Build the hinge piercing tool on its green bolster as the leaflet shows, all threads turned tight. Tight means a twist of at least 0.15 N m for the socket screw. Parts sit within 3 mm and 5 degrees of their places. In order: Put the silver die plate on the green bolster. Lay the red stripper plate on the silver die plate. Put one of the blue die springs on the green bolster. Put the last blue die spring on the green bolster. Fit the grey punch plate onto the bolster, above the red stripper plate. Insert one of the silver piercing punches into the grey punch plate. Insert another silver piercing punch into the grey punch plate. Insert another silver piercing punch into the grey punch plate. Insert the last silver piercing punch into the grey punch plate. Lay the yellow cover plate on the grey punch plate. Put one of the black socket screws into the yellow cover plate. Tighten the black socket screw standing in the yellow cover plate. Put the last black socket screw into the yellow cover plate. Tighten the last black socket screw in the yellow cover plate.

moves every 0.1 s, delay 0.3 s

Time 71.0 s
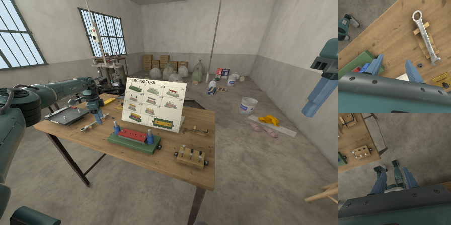C531 R578532298500600500591500459045e620503241 L397598386500600500461500592062e405535312

B501534479
B501535478
B501536477
B501537477
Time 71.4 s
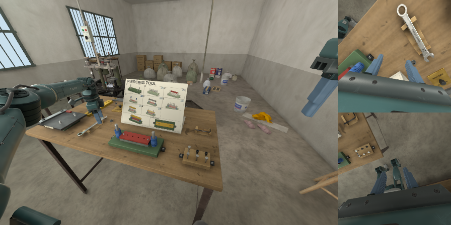C531 R578532298500600500591500459045e620503241 L397598386500600500461500592062e405534312

B501538477
B501539476
B501540475
B502540475
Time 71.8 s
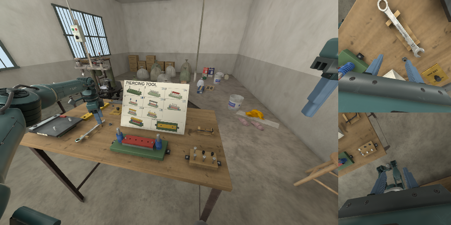C531 R578532298500600500591500459045e618503241 L397598386500600500461500592062e403534313

B502540475
B501541475
B501541475
B501541475
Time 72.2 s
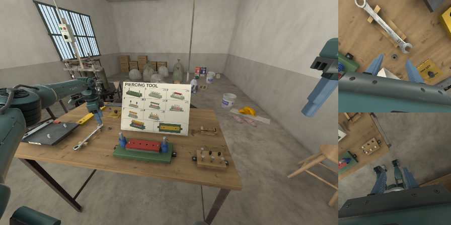C531 R578532298500600500591500459045e619503241 L397598386500600500461500592062e403535313

B502541474
B502542474
B501542474
B501541475
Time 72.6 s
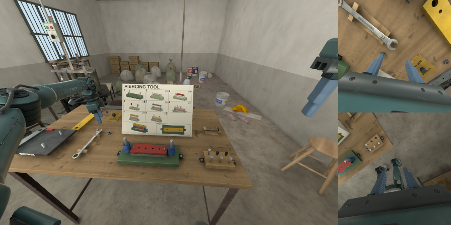C531 R578532298500600500591500459045e620503241 L397598386500600500461500592062e405535312

B501540475
B501540475
B501540475
B502540475
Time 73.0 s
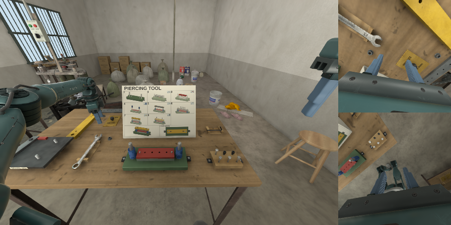C531 R578532298500600500591500459045e620503241 L397598386500600500461500592062e405535312

B502539476
B501538477
B501537477
B501536477
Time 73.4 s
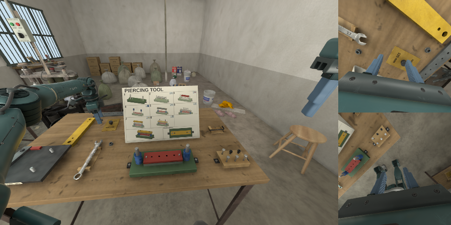C531 R578532298500600500591500459045e619503241 L397598386500600500461500592062e403535313

B501535478
B501534479
B501533480
B501532480
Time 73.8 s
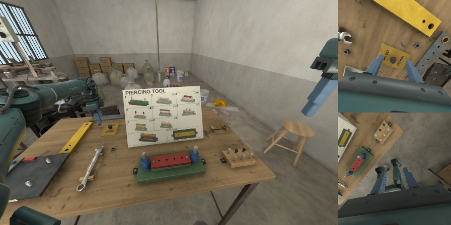C532 R578532298500600500591500459045e620503241 L397598386500600500461500592062e405534312

B501531481
B501529482
B500527483
B500526484
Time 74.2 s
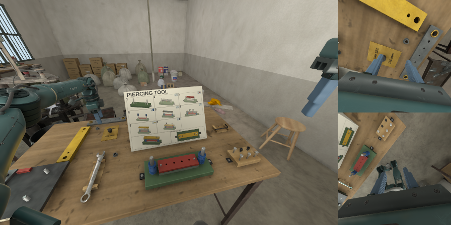C531 R578532298500600500591500459045e619503241 L397598386500600500461500592062e404534313

B501525485
B501523486
B500521487
B500520488
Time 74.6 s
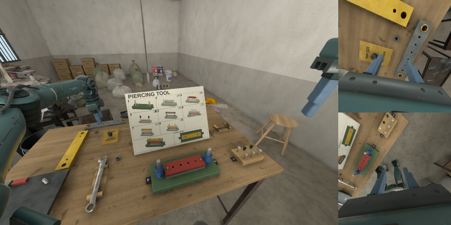C531 R578532298500600500591500459045e619503241 L397598386500600500461500592062e404534313

B500518489
B501516490
B501514491
B500512492
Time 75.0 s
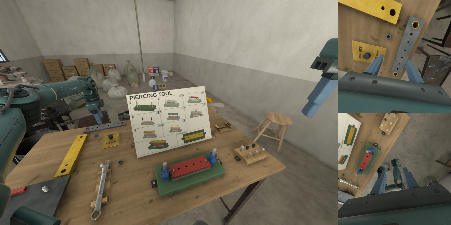C531 R578532298500600500591500459045e620503241 L398598386500600500461500592062e405535312

B500510493
B500509495
B500507496
B500505497
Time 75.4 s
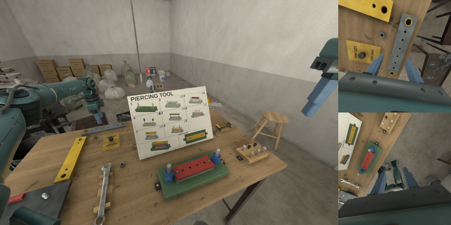C532 R578532298500600500591500459045e620503241 L397598386500600500461500592062e404534312

hold
hold
hold
B501501499
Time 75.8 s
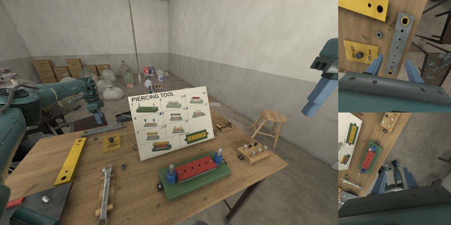C531 R578532298500600500591500459045e620503241 L398598386500600500461500592062e405534312

B505503494
B508504491
hold
hold
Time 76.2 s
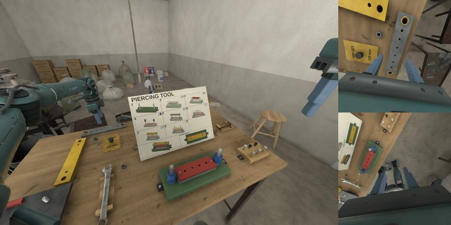C531 R578532298500600500591500459045e620503241 L397598386500600500461500592062e405535313

hold
hold
hold
L500506501
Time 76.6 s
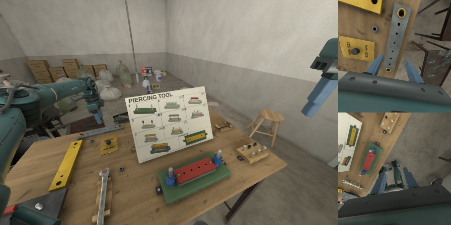C532 R578532298500600500591500459045e620503241 L397598386500600500461500592062e405535312

L499512500
L499520500
L500523500
L500520501
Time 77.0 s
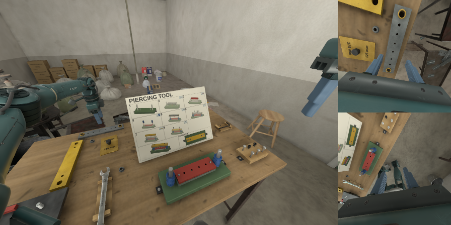C531 R578532298500600500591500459045e620503241 L397600386500600500461500592062e405536312

L500513501
L500507500
L500502500
hold
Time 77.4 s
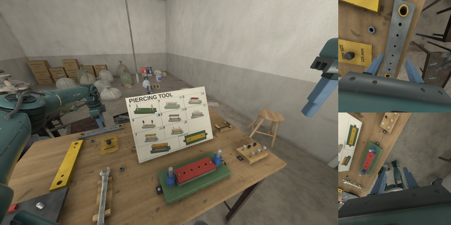C532 R578532298500600500591500459045e620503241 L397608386500600500461500592062e406540313

hold
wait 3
L496508495
L493517491
L494521493
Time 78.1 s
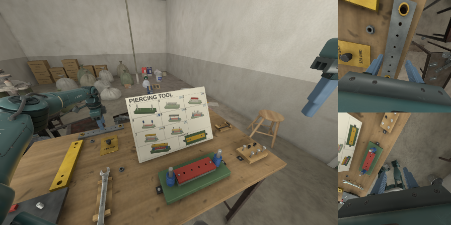C531 R578532298500600500591500459045e620503241 L397609386500600500462500592062e406540313

L498519497
L500511500
L500504500
hold
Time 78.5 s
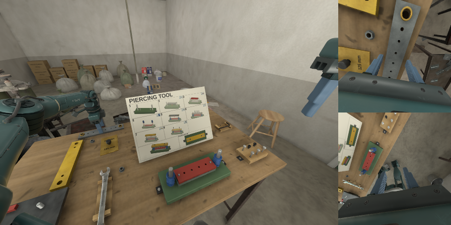C531 R578532298500600500591500459045e620503241 L395616384500600500462500592062e403543312

hold
L500500500500500500460
L500500500500500500460
L500500500500500500460
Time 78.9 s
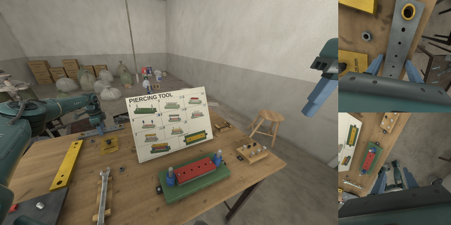C531 R578532298500600500591500459045e620503241 L395618384500600500462500592062e403543312

L500500500500500500460
L500500500500500500490
L500500500500500500490
L500495500500500500490
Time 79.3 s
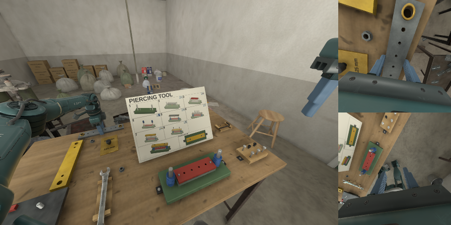C531 R578532298500600500591500459045e620503241 L395618384500600500462500592050e403543312

L500486500
L502471499
L506455497
L513446494
L522446490
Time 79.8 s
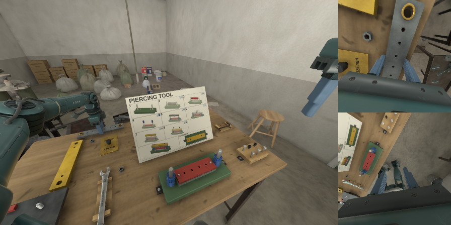C532 R578532298500600500591500459045e621503241 L396613383499600500462500592050e402541310

L528448488e491473488
L529450487500501500500e495475490
L529450486e497477491
L529451486e499479492
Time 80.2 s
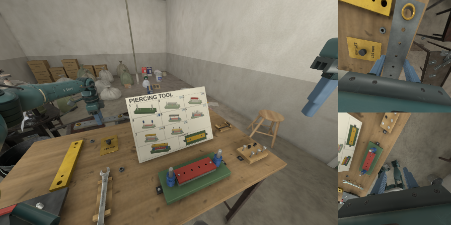C532 R578532298500600500591500459045e620503241 L404593380499600500461500592050e397530305

L530450487e502480494
L531450487e505480495
L531451486e507480497
L531452486e509480497
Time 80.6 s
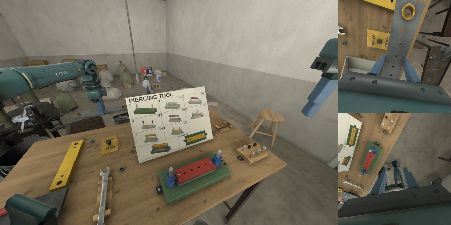C532 R578532298500600500591500459045e621503241 L417570374499600500462500592050e397521302

L534456484e511480499
L540464482e511482498
L545475480500501500500e511485500
L549486478e512488502
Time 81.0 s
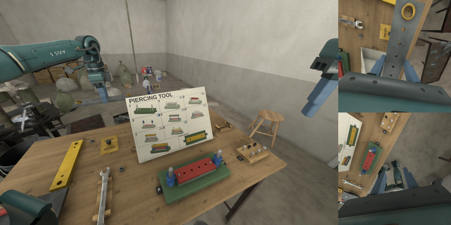C532 R578532298500600500591500459045e620503241 L431552368500600500462500592050e400512301

L550494477e513489503
L550497477e515490504
L547499478e516491505
L541501481e515492505
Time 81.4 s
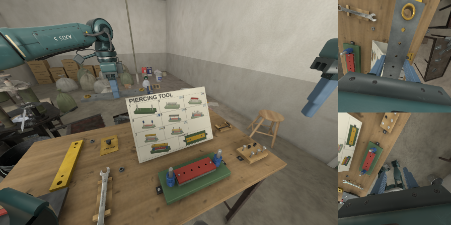C532 R578532298500600500591500459045e620503241 L449548360500600500462500593050e405507301

L538507483e515494506
L540516482e517497508
L542522481e520499510
L543524481e523499511
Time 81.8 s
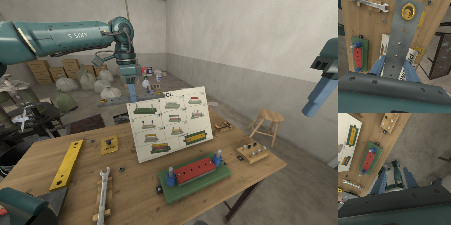C532 R578532298500600500591500459045e620503241 L468550352500600500462499593050e411504304

L543525480e526499512
L543526480499501500500e529500512
L544525481e532501512
L544525481e534503511
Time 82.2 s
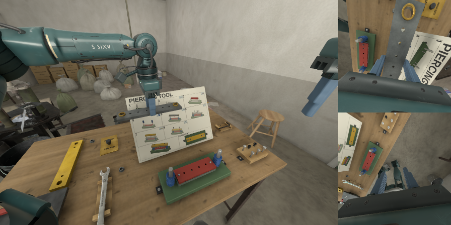C532 R578532298500600500591500459045e620503241 L489563343500600500462499593050e421504308

L543525480e536504510
L543525480e538506509
L542524482e539506507
L540523483e539508505
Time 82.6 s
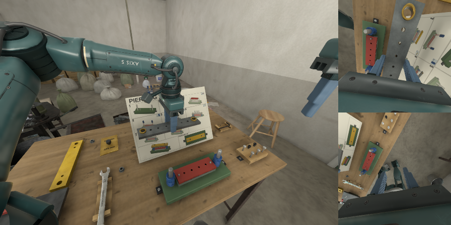C532 R578532298500600500591500459045e620503241 L505573336499600500463500593050e435505313

L533519485e533508503
L523512489e523505501
L513504495e513502500
L505499498e505501500
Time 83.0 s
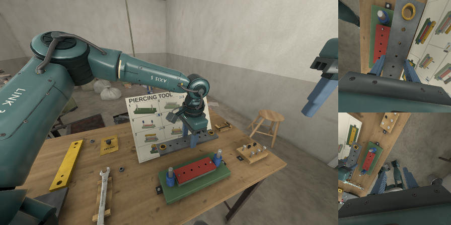C532 R578532298500600500591500459045e620503241 L522584329499600500463500593050e451509316

Le501500500
L499497500
hold
hold
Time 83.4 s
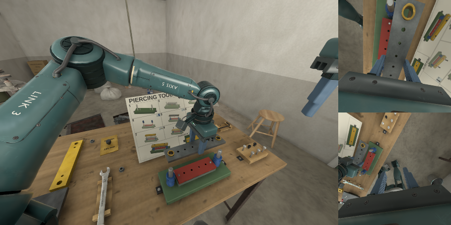C532 R578532298500600500591500459045e620503241 L526586327500600500463500593050e455510316

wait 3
L500498494
L500499487
L500500480
L500500477500500499500
L500502481
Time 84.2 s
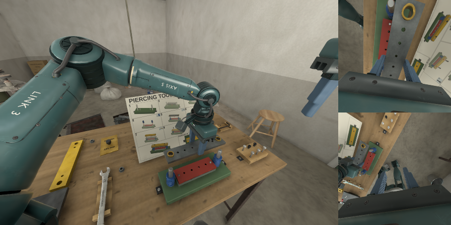C532 R578532298500600500591500459045e620503241 L526587324500600500463500593050e455509316

L500502489
L500501495
hold
hold
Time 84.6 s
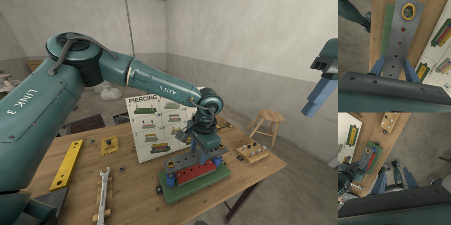C532 R578532298500600500591500459045e620503241 L526589317501600500463500593050e455508315

hold
L500498500
L500501500
L500503500
L500503500
L500503499
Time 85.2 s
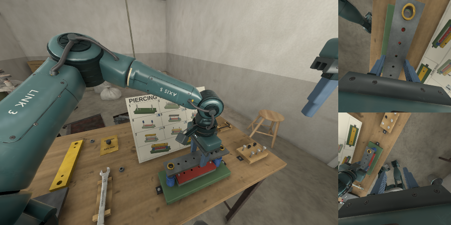C532 R578532298500600500591500459045e620503241 L526590317501600500463500593050e455509316

L500503499
L500503499
L500503500
L500503500
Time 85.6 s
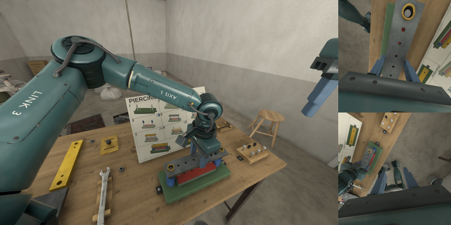C532 R578532298500600500591500459045e620503241 L526592317501600500463500593050e456510316

L500502500
L500502500e503499499
L500503500e503499499
L500503499
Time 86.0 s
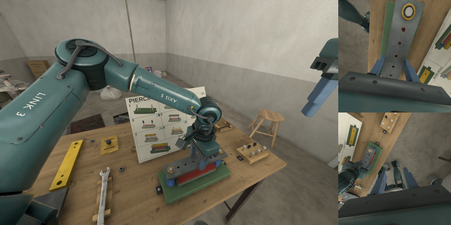C532 R578532298500600500591500459045e620503241 L526595317501600500463500593050e456511317

L500502499
L500502500
L500503500
L500503499
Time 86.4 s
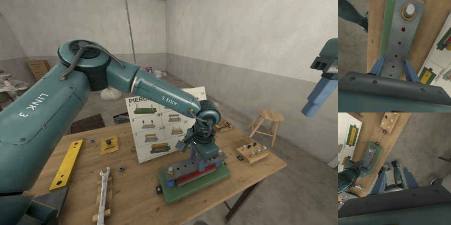C532 R578532298500600500591500459045e620503241 L526598317501600500463500593050e457511317

L500503499
L500503499
hold
L500497500
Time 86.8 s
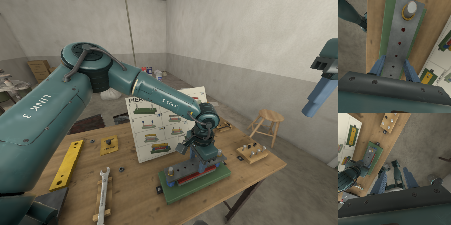C532 R578532298500600500591500459045e620503241 L526599317500600501463500593050e458512317

hold
hold
hold
hold
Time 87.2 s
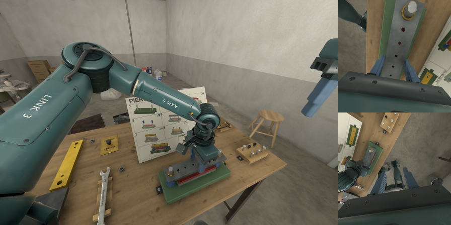C532 R578532298500600500591500459045e620503241 L526599317500600500463500593050e457512317

hold
R500500500500500500482 L500500499500500500510
L500500499500500500508
hold
R500500500
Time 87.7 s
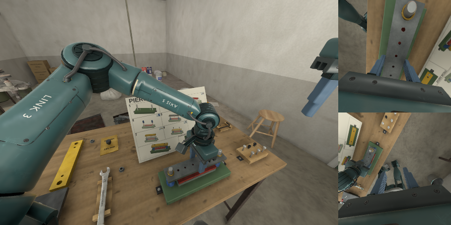C531 R578532298500600500591500459038e620503241 L526599317501600500463500593059e458512317

hold
hold
R500503502500498500500 L499496500
R501510507500495500500 L499487500
R503521515500490500500 L493475501
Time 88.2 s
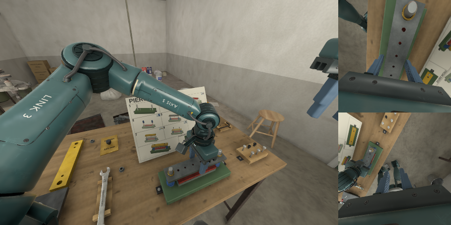C531 R578532298500600500591500459027e620503241 L526599317501600500463500593058e458512317

R504531523500485500500 L482466503
R505540531500480500500 L469461505
R505548537500476500500 L459460506
R506552539501475500500e498518524 L454459506
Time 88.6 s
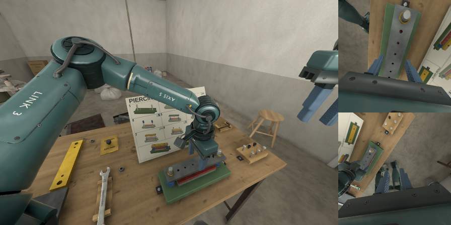C531 R579543305500600500597500476027e621506245 L521587318501600500463500593058e452508316

R506553539501474500500e496518524 L452459507500500501500
R506553539501474500500e494520526 L451459507e451489480
R506553540501473500500e492523528 L451459507e453492478
R507553540501473500500e490524529 L452460507e456497478
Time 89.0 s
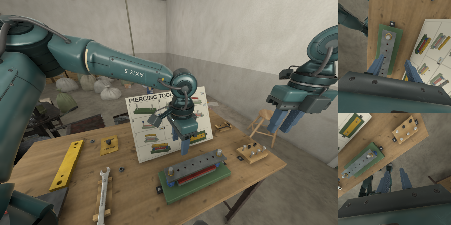C531 R582565322500600500599500514027e620514256 L501570321501600500463500593058e430501310

R507553540501474500500e487525530 L452459507500500501500e460500478
R506550538501476500500e485525528 L452459508e464502478
R505543533501479500500e484523525 L452459508e468504478
R504533525501483500500 L454461507e473505480
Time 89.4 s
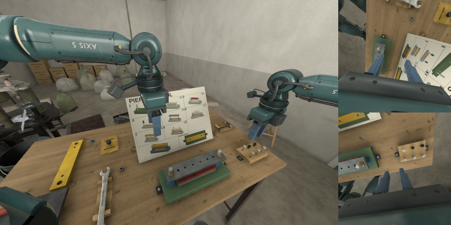C532 R584588338500600500586500550027e616525268 L481552323501600500463500593058e411500301

R503522517501489500500 L458464506500500501500e479504484
R502512510501494500500 L466471505e486502488
R501505505 L476480504
L487489503
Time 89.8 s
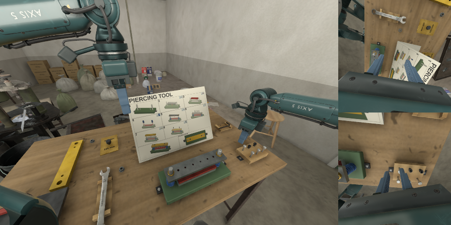C532 R586600347500600500574500567027e610533277 L464538326501600500463500593058e399502292

R500499500500500500500 L495495501
hold
R500500500
hold
